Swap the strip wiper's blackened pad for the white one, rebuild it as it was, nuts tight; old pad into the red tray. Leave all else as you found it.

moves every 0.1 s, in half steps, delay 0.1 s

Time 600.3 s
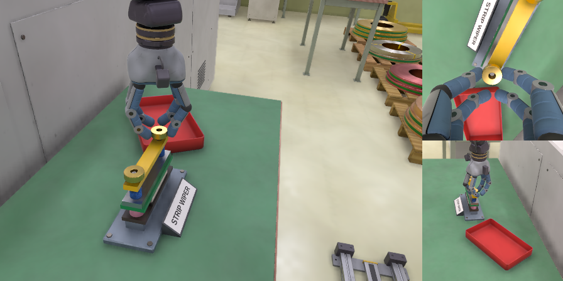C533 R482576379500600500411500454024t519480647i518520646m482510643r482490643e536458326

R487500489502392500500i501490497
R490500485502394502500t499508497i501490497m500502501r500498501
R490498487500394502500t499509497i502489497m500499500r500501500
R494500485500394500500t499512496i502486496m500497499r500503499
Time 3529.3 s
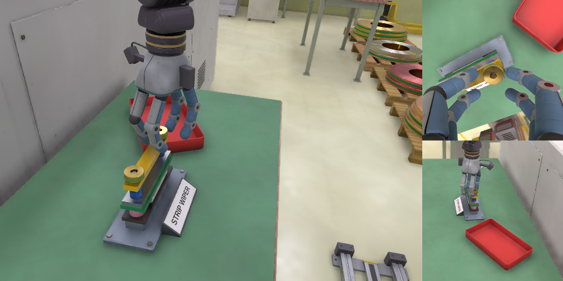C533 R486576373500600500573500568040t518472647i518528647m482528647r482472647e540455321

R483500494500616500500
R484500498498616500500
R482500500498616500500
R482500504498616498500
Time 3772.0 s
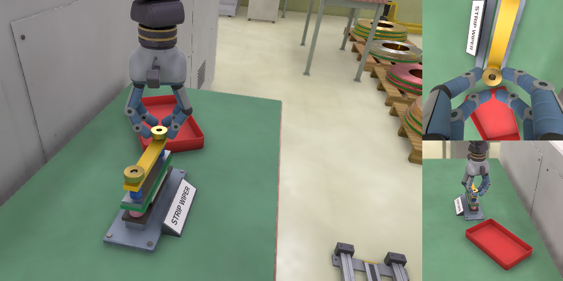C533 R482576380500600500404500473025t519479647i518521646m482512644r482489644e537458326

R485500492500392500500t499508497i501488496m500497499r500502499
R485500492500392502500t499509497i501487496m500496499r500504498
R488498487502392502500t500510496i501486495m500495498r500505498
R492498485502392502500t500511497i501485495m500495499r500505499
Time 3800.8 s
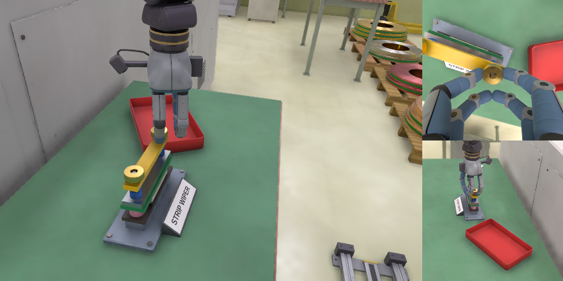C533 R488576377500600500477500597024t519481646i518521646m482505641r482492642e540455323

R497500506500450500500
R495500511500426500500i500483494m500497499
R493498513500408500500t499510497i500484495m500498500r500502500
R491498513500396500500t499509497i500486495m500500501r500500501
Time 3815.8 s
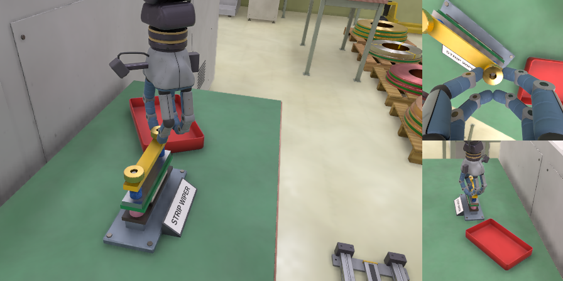C533 R487576378500600500441500580024t520481646i518521646m482507642r482493642e539456324

R489498511500400500500t499510497i500485495m500500499r500500499
R487500508502396502500m500501500r500499500
R487500508502394502500i500487496
R487500506502394500500t498509497m500501501r500499501
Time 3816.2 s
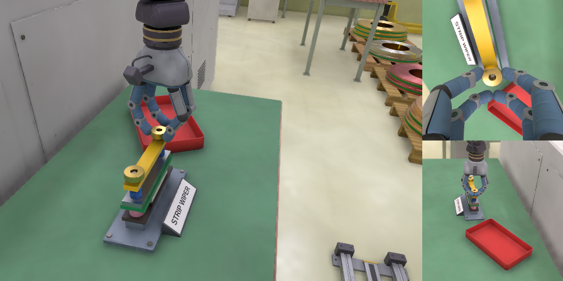C533 R484576380500600500403500523023t520481646i518520646m482508642r482492642e538457325

R484500504502394500500i501488496
R484498500502396500500i501488496
R483500496500396500500i501488496m500501500r500499500
R485500492500394500500i501488496
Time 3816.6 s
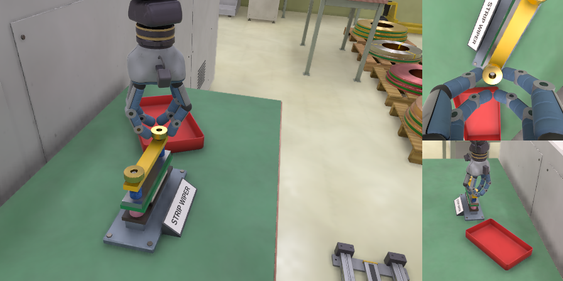C533 R482576379500600500412500452024t519480647i518520646m482509643r482491643e536458326

R485500492500394502500t499509497i501490497
R488500487502396502500t500508497i501491497m500502501r500498501
R492498485502396502500t500510496i501487496m500499500r500501500
R492498485502394500500t499512496i501486495m500497499r500503499
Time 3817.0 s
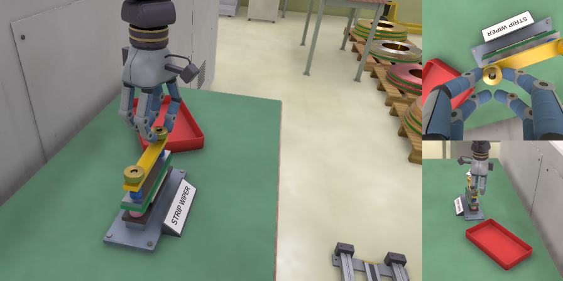C533 R479576377500600500467500406024t519480647i518520646m482510643r482490643e535458324

R498500484500394500500i501487496m500497499r500503499
R498500484500396500500i501485495m500496499r500504499
R500500484500404500500i501486495m500499499r500501499
R505500487500420500500t499511496i501487496m500501500r500499500
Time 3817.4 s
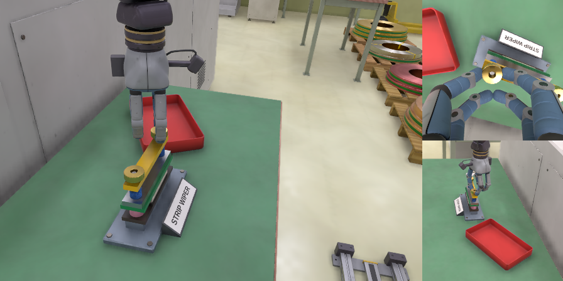C533 R479576375500600500529500404024t519480647i518520646m482507642r482493642e535458323

R505500491500446500500t499510496i501488496
R506500497500474500500t500509497i501489497m500503501r500498501
Rt500507498i501493498m500505502r500495502
Rt500509497i501490497m500502501r500498501
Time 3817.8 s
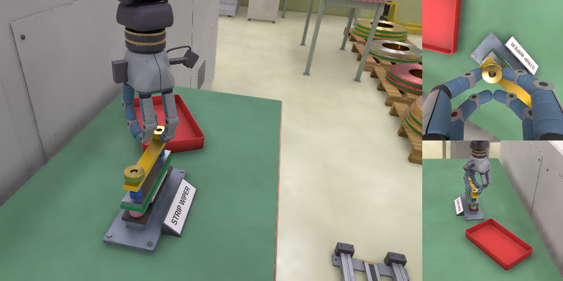C533 R480576373500600500558500419024t519480647i518520646m482510643r482491643e536457322

Rt500511496i501488496m500499499r500501499
R500500500500504500500t500505498i500494498m500498499r500502499
R500500500500510500500t499500500i500500501m500499500r500501500
R498500502500520500500t500499500i500501500m500501500r500499500
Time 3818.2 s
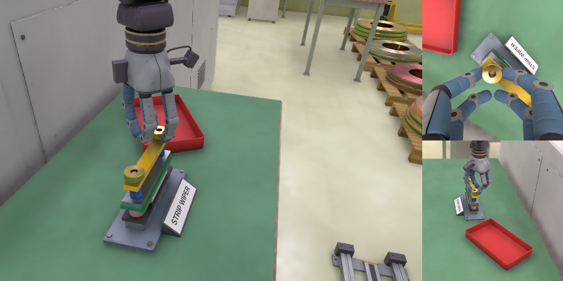C533 R480576373500600500556500417025t519479647i518520646m482509643r482491643e536457322

R498500504500534500500i500501500m500502500
R497500508500558500500t500500499i500501499m500502500r500498500
R497500512500588500500t500499500i500501500m500502501r500498501
R498500516498608500500t500496500i500505500m500506501r500494501
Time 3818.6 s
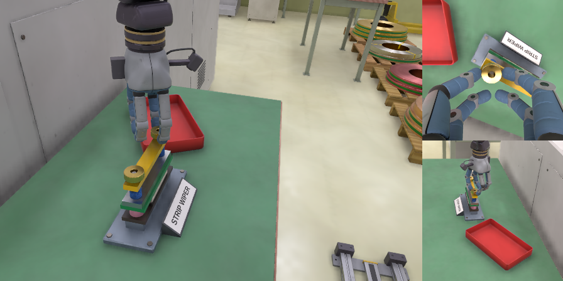C533 R479576375500600500519500402029t519477647i518522646m482511643r482489643e535457323

R500500518498616500500t500492500i500507501m500513503r500487503
R504500518498616500500t500494500m500514503r500486503
R508502515500616500500t500498499i500503500m500511502r500488502
R512502515500616500500t500501500m500506501r500493501
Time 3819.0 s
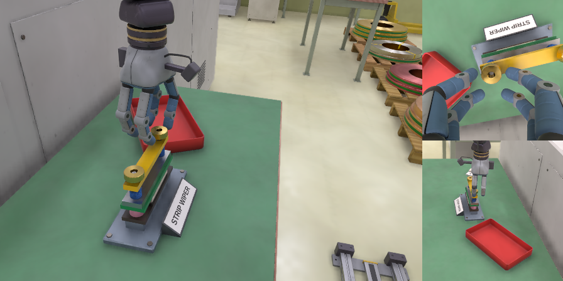C533 R480576378500600500442500418041t519471647i518528647m482524646r482476646e536458325

R514500513498616498500m500503501
R515500508498616500500m500502501
R517500504500616500500
R518500500500616500500m500501500
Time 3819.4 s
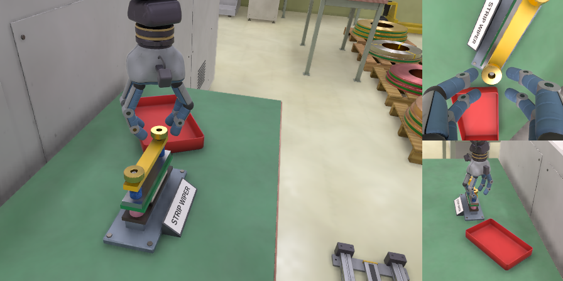C533 R483576380500600500401500486040t519472647i518528647m482528647r482473646e537458326

R518500498498616500500
R516500496498616500500
R515500492498616500500
R513500488500616498500
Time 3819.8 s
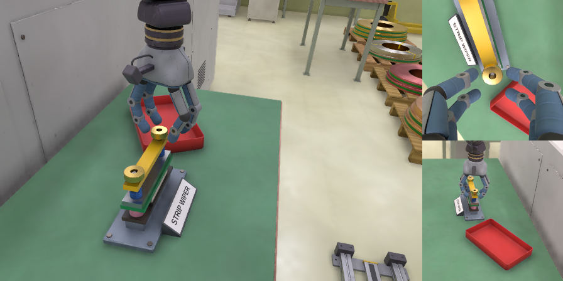C533 R486576379500600500422500562040t519472647i518528647m482528647r482473646e539457325

R511500487500616498500
R506502483498616500500
R504500481498616500500
R500500482500616500500
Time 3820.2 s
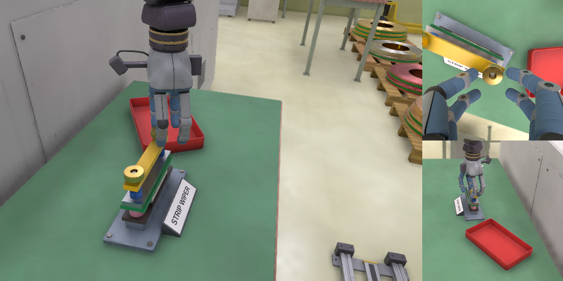C533 R488576377500600500481500598040t519472647i518528647m482528647r482473646e540456323

R498500482500616500500
R494500485498616500500
R490500487498616500500
R486500487498616500500
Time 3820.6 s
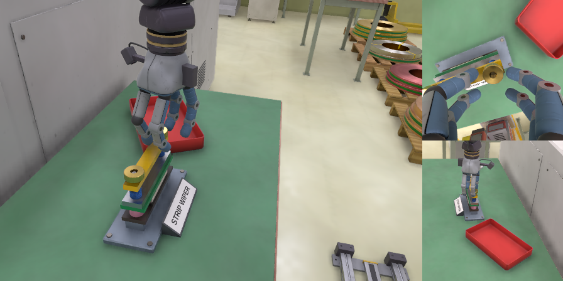C533 R487576373500600500566500575040t519472647i518528647m482528647r482473646e540455321

R485500490500616500500
R483500494500616498500
R484500498498616498500
R484500500498616500500
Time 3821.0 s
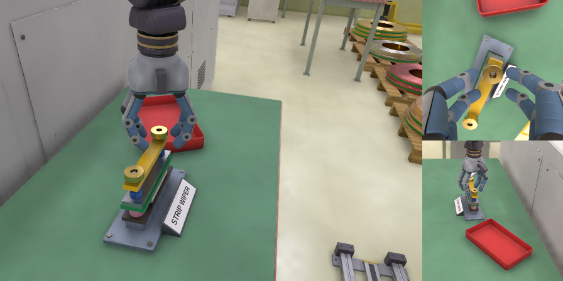C533 R483576371500600500600500503040t519472647i518528647m482528647r482473646e538455321

R484500502500616500500
R486500504500590500500
R492500503500548500500
hold
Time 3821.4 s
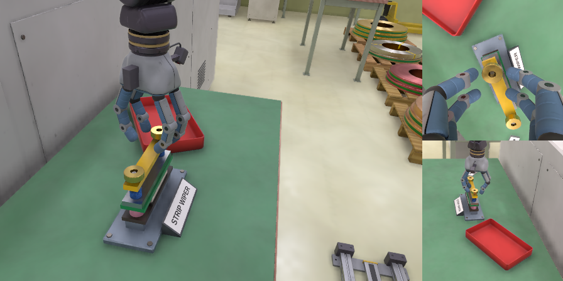C533 R481576372500600500584500445040t519472647i518528647m482528647r482473646e537456321

hold
hold
Rt500504500i500497500m500496500r500503500
Rt500505500i500493500m500495500r500504500
Rt500505500i500495500m500495500
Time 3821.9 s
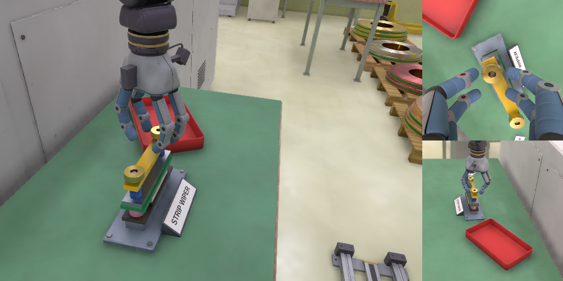C533 R481576372500600500583500445035t519475647i518526647m482526647r482475646e537456321

Rt500505500i500495500m500495500r500504500
Rt500505500i500495500m500495500r500504501
Rt500505500m500495500r500504501
Rt500500499i500499500r500504500
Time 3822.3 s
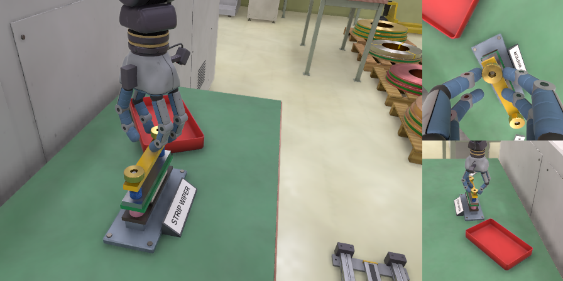C533 R481576372500600500583500445027t519479647i518521647m482520647r482479647e537456321

Rt500505498i500494498m500495498r500505498
Rt500510497i500487496m500490496r500510496
Rt500513495i500482493m500486494r500514494
R500500500500496500500t500512496r500511496
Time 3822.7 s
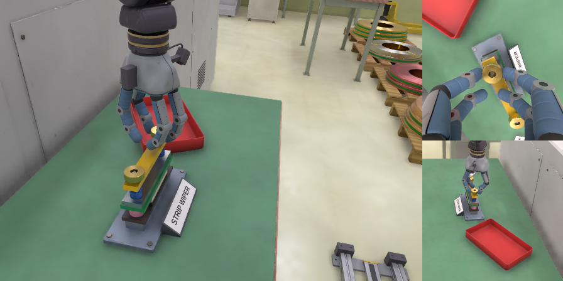C533 R481576372500600500583500445025t519480647i518520647m482511643r482488643e537456321

R502500500500486500500t500513495i500482493m500492497r500508497
R506500497500470500500t500513496i500482494r500503499
R508500497500450500500i500483494m500498500
R512500497500426500500t500512496r500501500
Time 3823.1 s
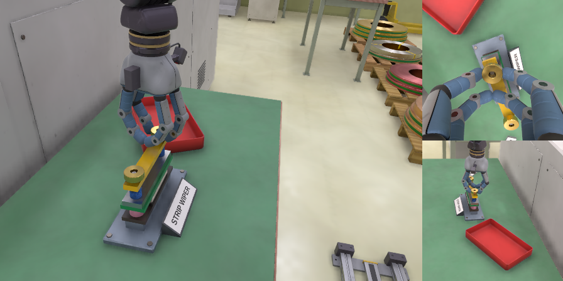C533 R482576372500600500593500462024t519480647i518520646m482506642r482493642e537456321

R514500498500402500500t499511496i500486495m500500501r500500501
R516500500502388500500t499510497i500487496m500501501r500498501
R516500502502382500500t499509497i500489496m500503501r500497501
R517498506500380502500t499507498i500490497m500504501r500496501
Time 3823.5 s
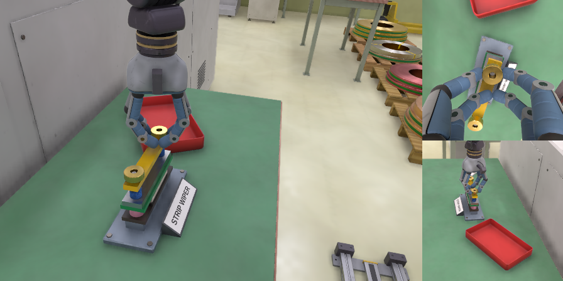C533 R485576371500600500594500534025t519480647i518521647m482507643r482491643e539455321

R514500513500380500500t499506499i500491498m500505502r500495502
R512500515502380500500
R510500515502380500500t499506498m500502501r500498501
R508500515500382500500t499505498i501492498m500502500r500498500
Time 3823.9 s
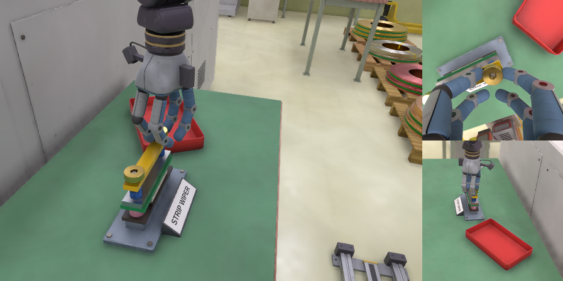C533 R487576374500600500538500592025t519480647i518521647m482512645r482487645e540455322

R502500518500382500500t500504498i501493498m500503500r500497500
R498500518500382500500i501494498m500503501r500496501
R498500516502380500500t500506498i501492497m500501500r500499500
R492500515502380500500t500509497i501487495m500495498r500505498
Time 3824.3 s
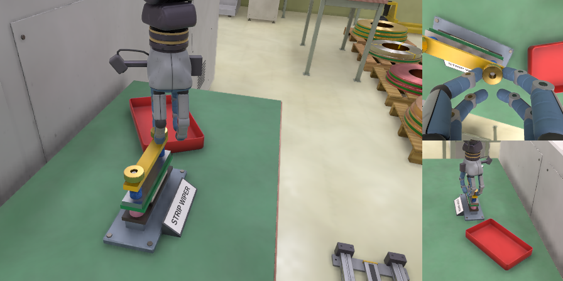C533 R487576377500600500468500595026t519480647i518521647m482514645r482484645e540456323

R489500513500382500500t499513496i501482494m500489496r500511496
R485500510500382500500t499511496i501484494m500492497r500509497
R483498508500382502500t499511496i501483494m500495498
R483498508502380502500i501485495m500499500r500501500
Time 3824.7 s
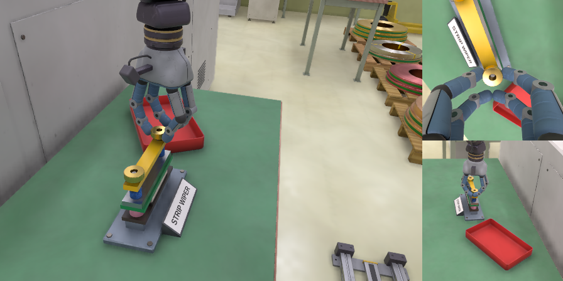C533 R484576379500600500405500531023t519481647i518520646m482506642r482492642e538457325

R483500506502380500500t499508497i501489496m500502501r500498501
R482498500502380500500t499507498i501491498m500504502r500496502
R482498498502382502500t499507498i501492498m500505502r500495502
R485500490502382502500i501492498
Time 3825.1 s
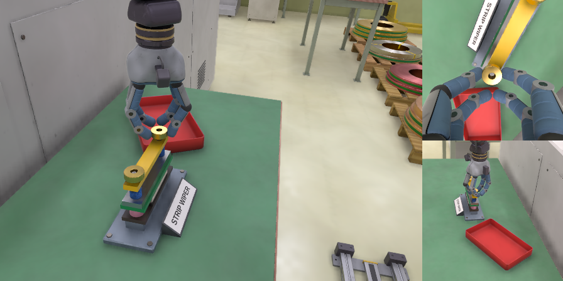C533 R481576380500600500413500451025t519479647i518520647m482509644r482489644e536458326

R486500487502380502500t499507498i501492498r500497501
R490500483500380500500t499506498i501493498m500503501r500497501
R490500485500382500500i501493498m500501500r500499500
R496500482502382500500t499507498i501492497
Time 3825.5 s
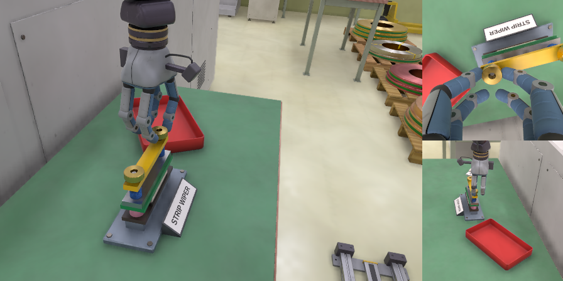C533 R479576377500600500478500403025t519479647i518520647m482512645r482486645e535458325

R500500482502382500500t499509497i501490497m500498499r500502499
R502500482500394500500t500510497i501488496m500496499r500504499
R503500488500416500500t500511496i501488496m500496498r500504498
R505500491500444500500i501487496
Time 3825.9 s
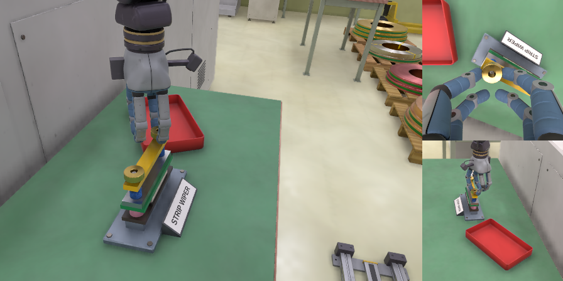C533 R479576374500600500548500412025t519479647i518520647m482510643r482489644e536457323

R504500498500474500500t499509497i501490497m500501500r500499500
R502500498500492500500i501490497
Rt499509497i501488496m500500501r500500501
Rt500510497i502488496m500499500
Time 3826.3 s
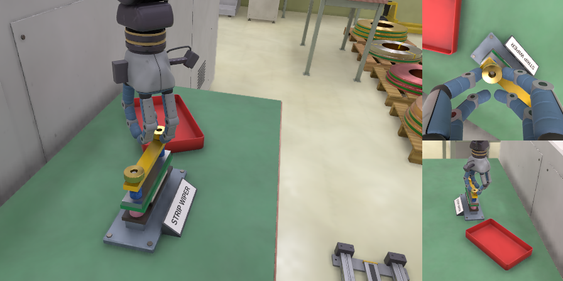C533 R480576373500600500558500419024t519479647i518520647m482510643r482489643e536457322

R500500500500504500500t500505499i501494499r500501500
R500500500500510500500t500501500i500501500m500500499
R498500502500520500500t500499500m500501500r500499500
R496500504500534500500i500501500m500502500r500498500
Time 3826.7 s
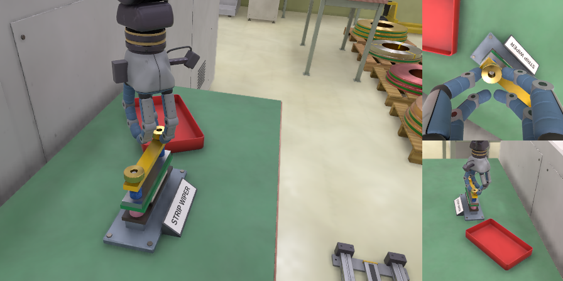C533 R479576373500600500552500415027t519478647i518521647m482509643r482490644e536457322

R497500508500558500500i500501500m500503501r500497500
R497500512498586500500t500499500i500501500
R498500516498606500500t500496499i500505499m500506500r500494500
R500500518498612500500t500492499i500507500m500513502r500488502
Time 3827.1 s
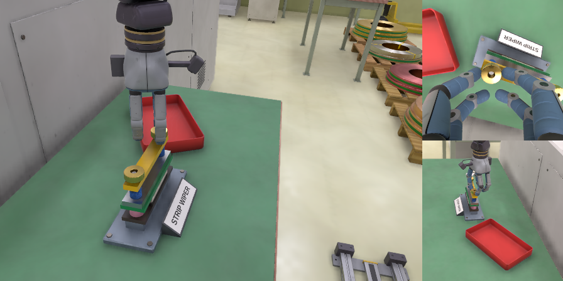C533 R479576376500600500500500400030t519476647i518522647m482512644r482486644e535458324

R504500518500614500500t500494499i500506500m500514502r500488502
R508502515500614500500t500498500m500512503r500490503
R512500513500614500500i500501500r500494501
R514500513498614500500
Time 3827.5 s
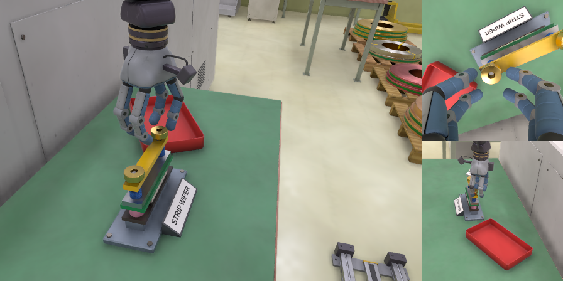C533 R480576379500600500429500430041t519471647i518528647m482526646r482474646e536458325

R515500510498614500500m500502500r500498500
R515500506498612498500
R516500502500612498500m500501500
R518500498500614500500
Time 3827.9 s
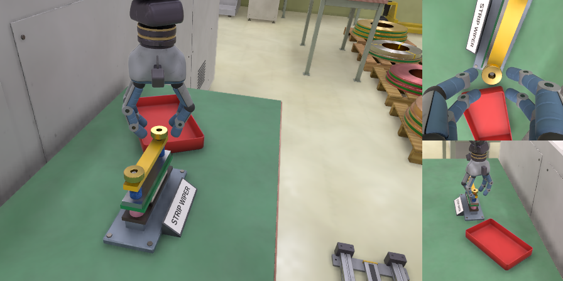C533 R483576380500600500400500491040t519471647i518528647m482528646r482473646e537458326

R517500494500614500500
R515500492498614500500
R513500490498614500500
R511500489500614500500
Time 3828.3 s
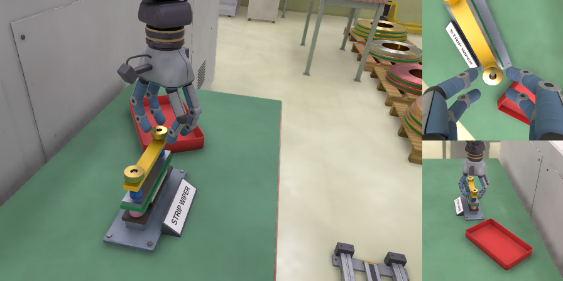C533 R487576379500600500431500573040t519471647i518528647m482528646r482472646e539456325

R507500489500590500500
R503502492500546500500
R502500498500514500500
hold
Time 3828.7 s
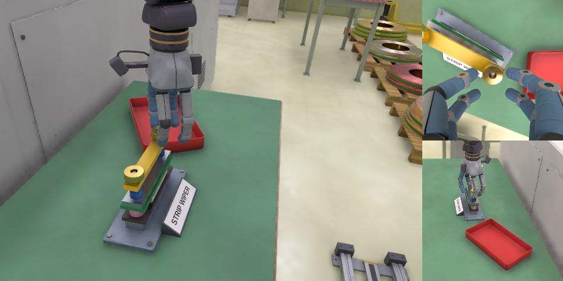C533 R487576377500600500466499594040t519471647i518528647m482528646r482472646e540456323

hold
Rt500504500i500497500m500497500r500503500
Rt500507500i500495500m500493500r500506500
Rt500505500m500495500
Rt500505500i500495500m500495500
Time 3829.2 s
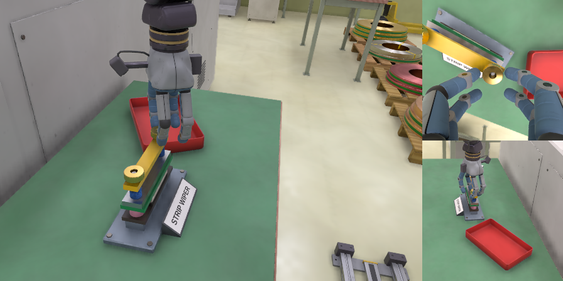C533 R488576377500600500466500594031t519477647i518524647m482523647r482477646e540456323

Rt500505500i500495500m500495500r500504500
Ri500495500r500504500
Rt500503499i500496499m500497499r500503499
Rt500507497i500489496m500492497r500508497
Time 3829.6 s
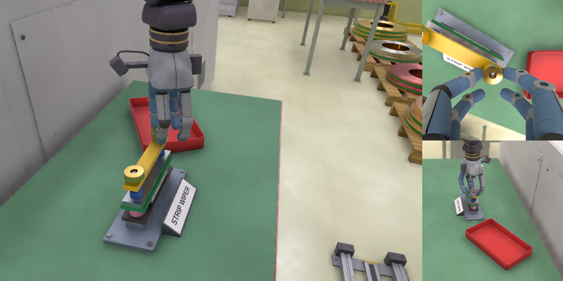C533 R488576377500600500466500594027t519479647i518522647m482519646r482481646e540456323

Rt500511496i500483494m500486495r500513495
Rt500511496i500483494m500488495
Rt500513496i500482494m500490497r500510497
hold
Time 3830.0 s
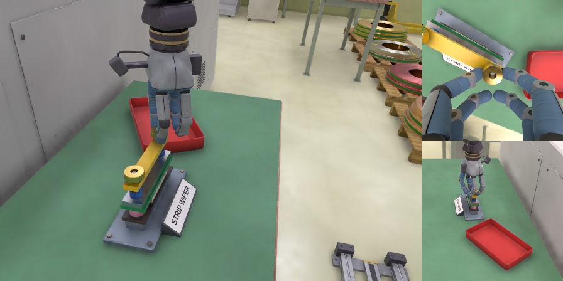C533 R487576377500600500466500594025t519480646i518521646m482507642r482492642e540456323

Rm500497500r500503500
Rt499511496i500484495m500499500r500501500
Rt499508497i500487496m500502501r500498501
R500498500t500506498i500491498m500506502r500495502
R500496500498500500500t500505498i500493498m500507502r500493502
R500494500t500504499m500506502r500494502
R500494500t500505499
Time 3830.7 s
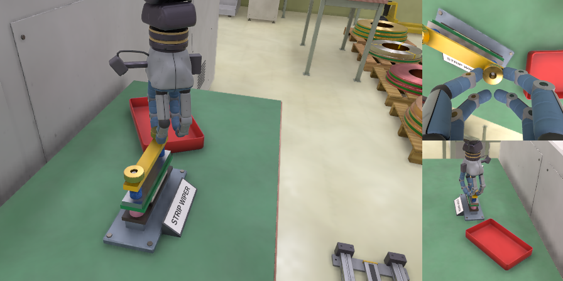C533 R487576377500600500466500594026t519480647i518522647m482512644r482488644e540456324

R500492500t500508497i500488496m500498499r500502499
Rt500509497i500486495m500495498r500506498
Rt500510497i500486496
Rt500509497m500496499
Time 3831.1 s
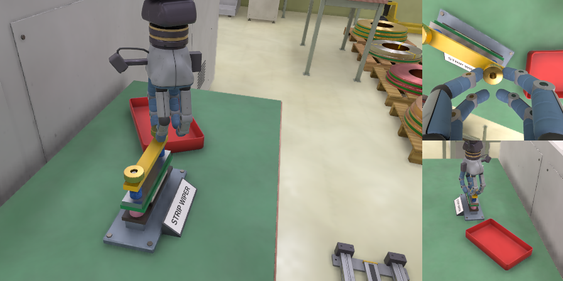C533 R487575377500600500466500594025t519481647i518521647m482510644r482489644e540455323

Ri500487496m500499500r500501500
R500490500t500505499i500493498m500505502r500494502
R500472500r500494502
R491450505500492500500
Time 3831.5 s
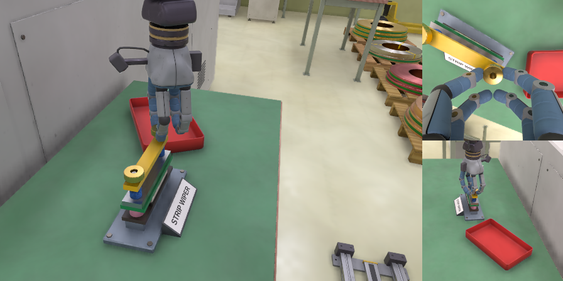C533 R487574377500600500466500594025t519480647i518521647m482510644r482489644e541455322

R475438511500478500500t500504498i500494498m500503501r500497501
R448448522500456500500i500495499m500503501r500497501
R420472536500430500500t500504499
R399494546500414500500t500506499i500492498m500499500r500501500
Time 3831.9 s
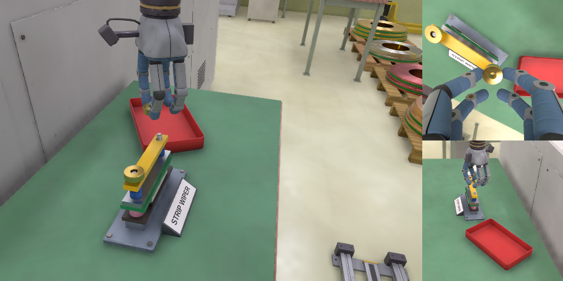C533 R480563381500600500447500585026t519480647i518522647m482515645r482485645e538456323

R391502547500408500500t500509497i500487496m500494498r500506498
R398518544500414502500i500486495m500493497r500508497
R412546538500424502500t500508497i500488496m500496498r500504498
R437574529502444502500t500506498i500491497m500501500r500499500
